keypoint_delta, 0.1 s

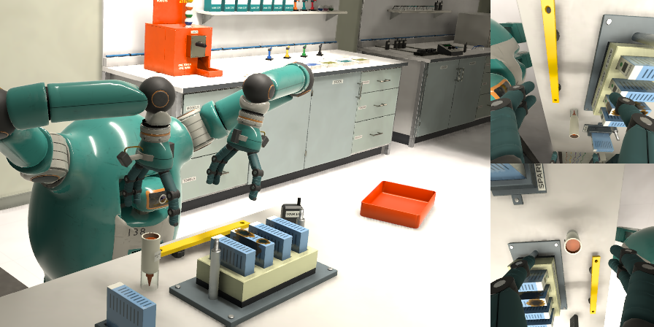R -153 495 1248, -1 100 1, -73 -1 69, 113, tips 0 -66 146, 12 64 146, -12 64 146. L 8 507 1452, -18 96 -19, 73 0 -68, 112, tips 0 65 145, 12 -64 147, -12 -64 147. Base. Camera 676, 2 30 95, 100 -7 0

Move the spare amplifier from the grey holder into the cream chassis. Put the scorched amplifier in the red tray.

R500506459503499495496500501t500500500i500500500m500500500 L510500475497496487490497493t500500500i500500500m500499500 B500500500
